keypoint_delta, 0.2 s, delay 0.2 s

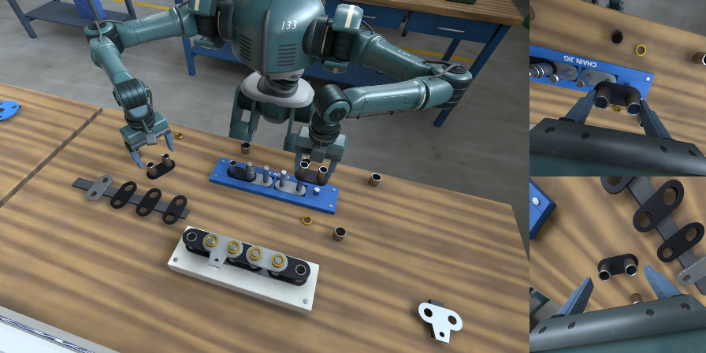R -298 605 547, 0 100 -1, -72 0 -70, 90. L 148 551 463, 0 100 1, 96 0 -29, 74. Base. Camera 673, 3 78 62, 100 -4 0

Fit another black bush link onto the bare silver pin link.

R499516499502499502502501502 L501516500489500504510500497
